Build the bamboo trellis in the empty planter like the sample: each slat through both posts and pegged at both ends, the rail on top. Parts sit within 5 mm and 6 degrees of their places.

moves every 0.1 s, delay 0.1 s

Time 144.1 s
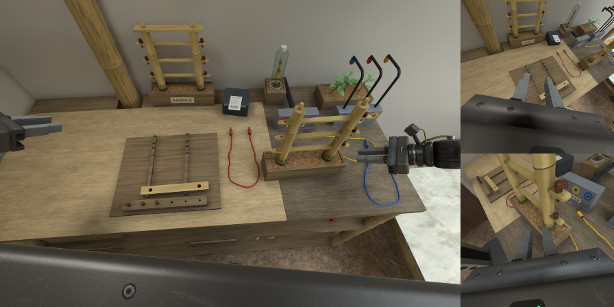C558 R604655347426559534541500591019e649573270 L395602335543562566584500446031e341551232 E505557

hold
hold
R500501507
R499503515
R498504522
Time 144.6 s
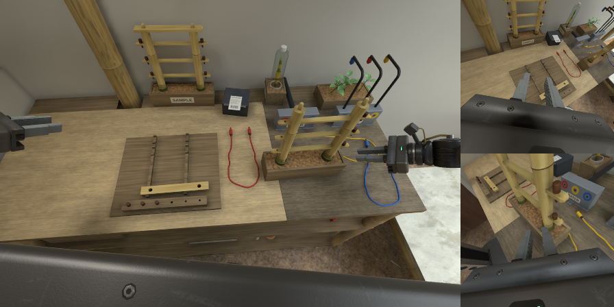C558 R604656349426559534541500591019e649573271 L395602335543562566584500446031e341551232 E505557

R497504526
R498504525
R497504521
R495504514
R493503508
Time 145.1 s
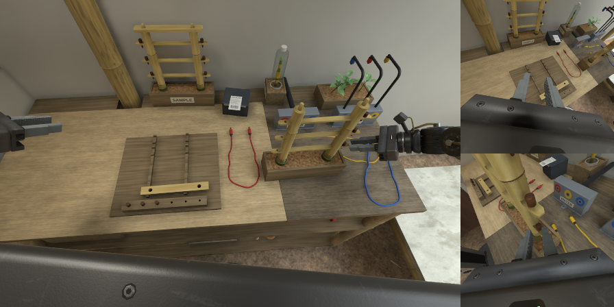C558 R603658360426559533541500591019e642576281 L395603335543562566584500446031e341551232 E505557

R492503505
R492502504
R494501503
hold
hold
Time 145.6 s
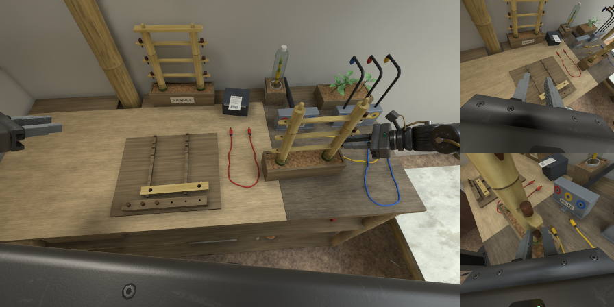C558 R599659362426559533541500591019e639578284 L395602335543562566584500446031e341551232 E505557

R500500499500500500480
hold
hold
hold
hold
hold
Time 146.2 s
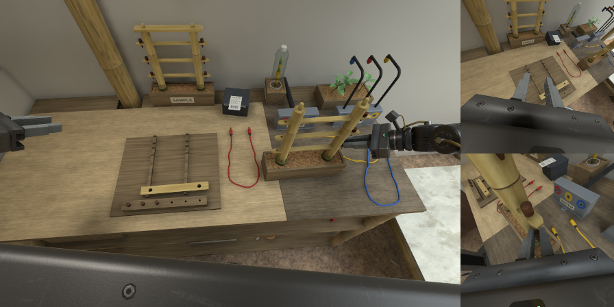C558 R599659362426559534541500591011e639578284 L395602335543562566584500446031e341551232 E505557

hold
R501500500501500502500
R501500500502500505500
R501500500502499506500
R501501499502500505500
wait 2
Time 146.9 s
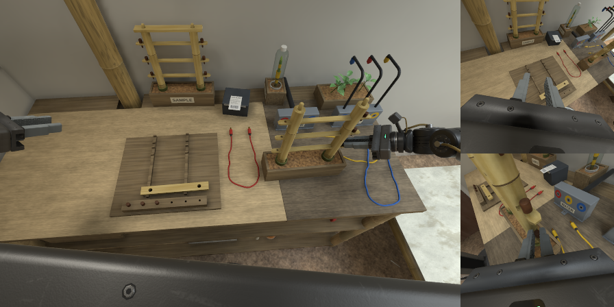C558 R600659362422552535541500591011e638581283 L395602335543562566584500446031e341551232 E505557

hold
hold
hold
R500501500500500500510
R500501500500500500505
hold
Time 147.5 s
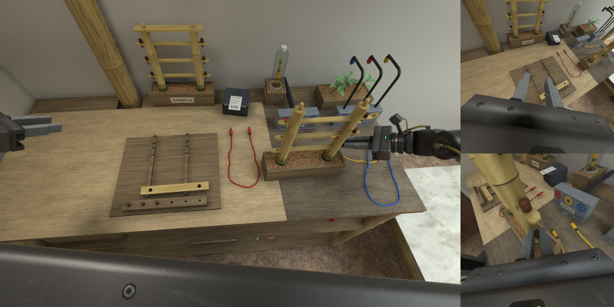C558 R600659362422552535541500591012e639582283 L395603335543562566584500446031e341551232 E505557

hold
R503498499 L502504501500501500497
R509496496 L506511503501502500500
R512495489 L511522506502503499500
R510494480 L516533508502505499500
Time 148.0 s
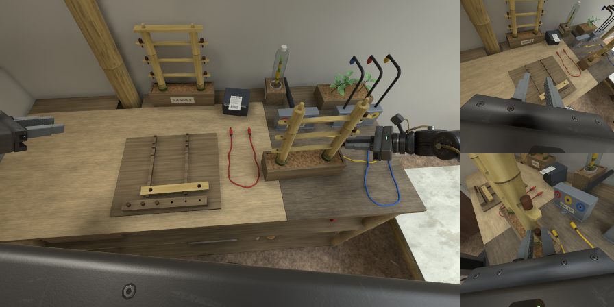C558 R601659361422552535541500591016e639581282 L397605336544561566583500445030e341551234 E505557

R507493471 L519543507502505498500
R505493465 L519548502502504498500
R505487464500502500500 L516551496502502498500
R507476467499507499500 L513552490502500498500
R509465472498512499500 L510551483502498497500
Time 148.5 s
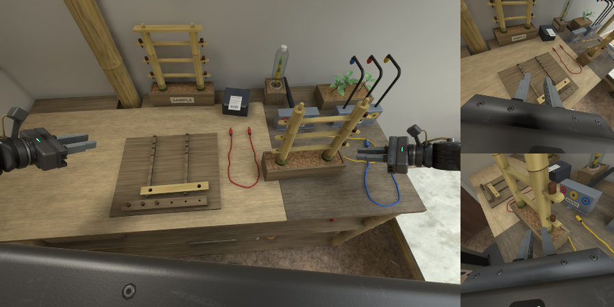C558 R605655347423552536542500591016e649575268 L405626338550558564579499439028e341553247 E505557

R510458475498516499500 L506551478501496498500
R511455476498517498500 L503548474501495499500
R511453477498518498500 L500546470500494499500e506526515
R511453477498518498500 L497543466500493500500
R511454476498517498500 L494540462499493501500
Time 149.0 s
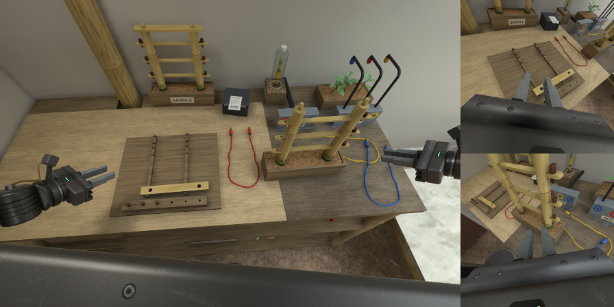C558 R611634334437556554566501575016e659560242 L408652327548555568583498444028e343563260 E505557

R511454477498517499500 L492537460499492502500e506530500
R511456477498517499500 L491534459499492503500
R511459479498516498500e495484458 L493534466499493503500
R509465482498513498500 L497533482e510531499
R507474487499510499500 L500530496499498501500
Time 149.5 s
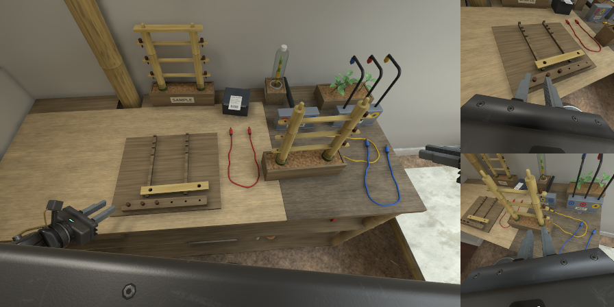C558 R617610322459560568586500551016e659547217 L405671307537558573589500455028e347578261 E505557

R505483492499507500500 L502522503
R503490496499504500500 L502513504500499500500
hold
R501499499 L501501501
hold
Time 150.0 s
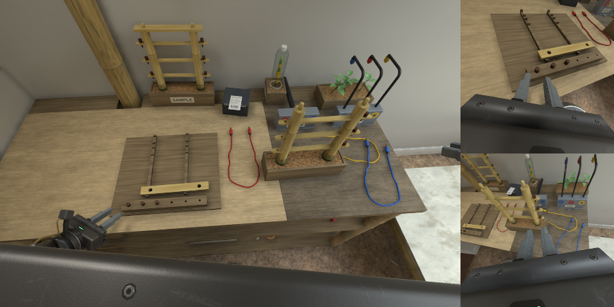C558 R619602318468562572591500541016e657544209 L405681306535558573590500457028e351587261 E505557

L500500500
hold
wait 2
L502504505
L505508510
L507510513
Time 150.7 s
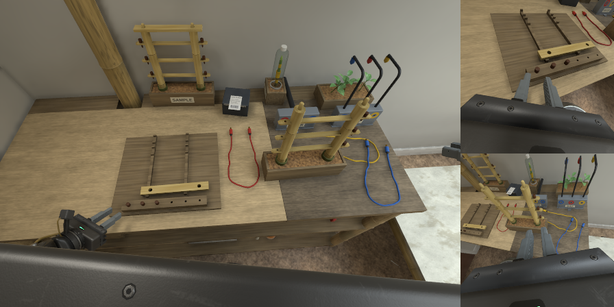C558 R619602318467562572591500541016e657544209 L406681307535559573590500457028e351588262 E505557

L506511514
L506511514
L506510513
L505509511
L505507508
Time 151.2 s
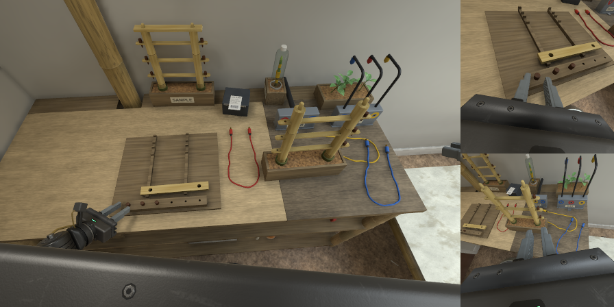C558 R619602318467562572591500541016e657544209 L409687314535558573590500457028e354593265 E505557

L503504505
hold
hold
L500500500500500500472
hold
L500500500
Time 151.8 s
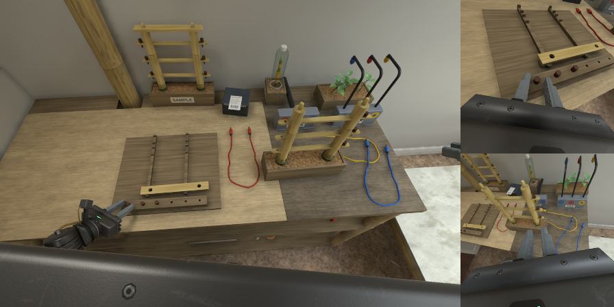C558 R619602318467562572591500541016e657544209 L410689317535558573590500457028e356594267 E505557

hold
hold
hold
L500499499
L500492499
L500484500
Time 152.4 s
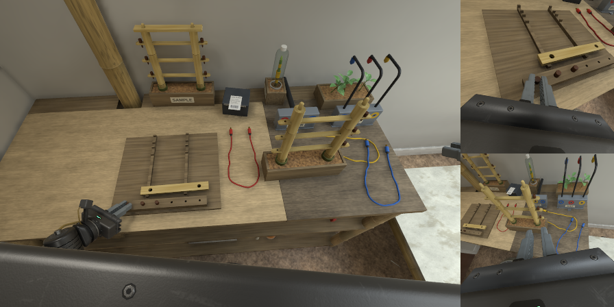C558 R619602318467562572591500541016e657544209 L410688316535558573590500457012e356594267 E505557

L499478500
L500475500
L500478500
L500484500
L500491501
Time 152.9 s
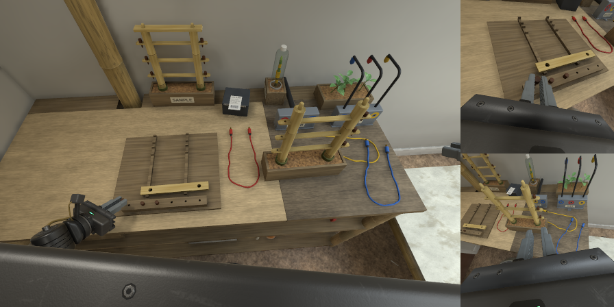C558 R619602318467562572591500541016e657544209 L410678316535559573590500457012e351586265 E505557

L500497501
hold
hold
hold
L509498503500502499500
L519496506500505499500e503500510
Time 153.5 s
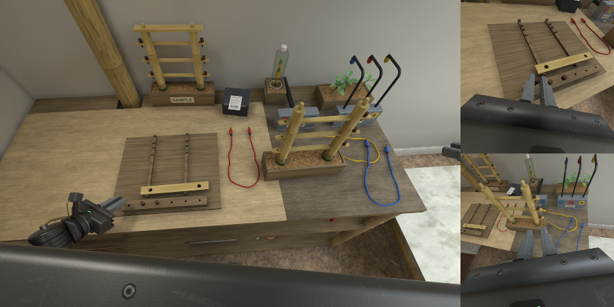C558 R619602318467562572591500541016e657544209 L410676317535558573590500457012e351585264 E505557

L532492511500509498500
L542490514501513497500
L550488517501515496500
L554487517501515497500
L554487517501515498500
